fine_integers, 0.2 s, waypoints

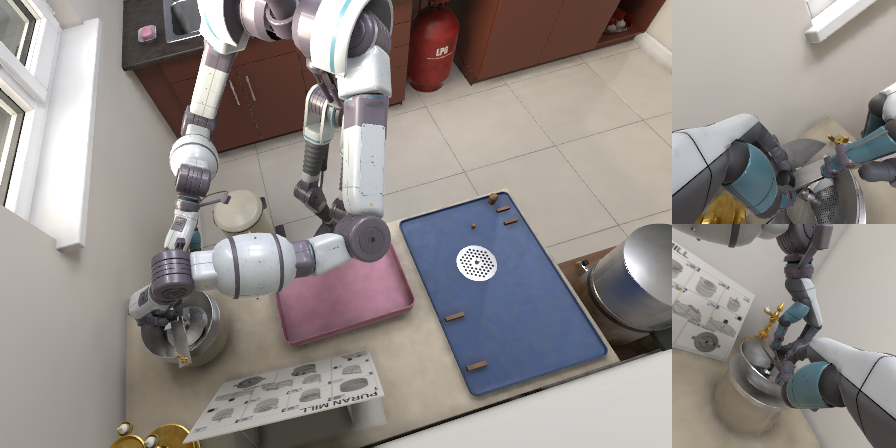R 675 11 160, 40 13 -91, 87 26 42, 0, tips 45 96 117, 40 136 150, 8 50 80. L 799 84 199, 1 2 -100, -73 68 1, 19, tips 21 -37 153, 30 -78 155, 6 -75 154. Base. Camera 752 675 1113, -37 -35 -86, -56 83 -9
67529,1093,15972,16903,22865,5132,0,4475,9606,11738,4016,13635,14953,777,5009,8043,79929,8369,19945,-12538,28628,260,1901,2102,-3725,15284,3027,-7816,15469,599,-7517,15440,0,0,0

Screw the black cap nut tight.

67519,1096,15990,16902,22864,5127,0,4476,9592,11750,4033,13567,14911,778,5010,8032,79745,8471,19849,-5927,30777,169,401,2236,-4641,15094,3004,-6995,15269,597,-7132,15256,-3,-1,-2
